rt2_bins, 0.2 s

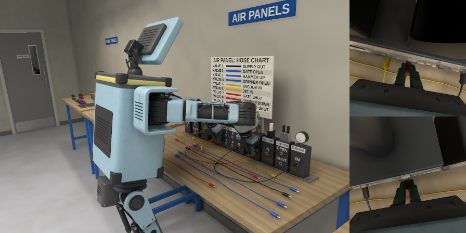R 585 -212 904, 36 0 -93, 0 -100 0, 12. L 583 59 903, 38 1 -92, 1 -100 0, 12. Base. Camera -471 -1133 1471, 51 82 -24, 84 -54 -5

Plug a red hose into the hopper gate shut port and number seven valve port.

0 128 128 128 128 128 129 255 128 128 128 128 128 128 254 128 128 128
